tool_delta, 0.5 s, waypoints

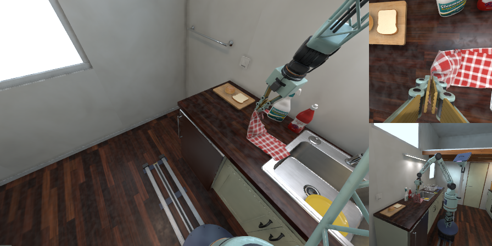R 436 529 585, -10 98 18, 47 21 -86, 2. Base. Head 19 48. Camera 907, 0 75 66, 100 0 0

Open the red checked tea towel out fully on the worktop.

R492356584450501494498 B500500500
